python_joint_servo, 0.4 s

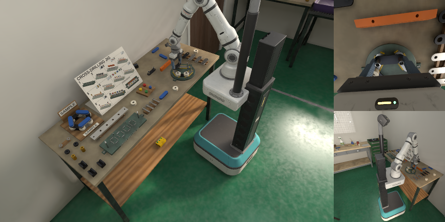R joints -17 30 124 0 26 10, 472 123 57, 0 0 -100, 13 -99 0, 77. Torso joints 540. Base. Camera -546 1135 1136, 51 -43 -75, -71 -70 -8
arm.servo_j([-0.291, 0.528, 2.160, -0.005, 0.454, 0.167])
arm.gripper.move(0.077)
torso.move(0.540)
base.move(0.000, 0.000, 0.000)

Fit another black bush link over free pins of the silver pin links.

arm.servo_j([-0.291, 0.577, 2.160, -0.006, 0.404, 0.168])
arm.gripper.move(0.092)
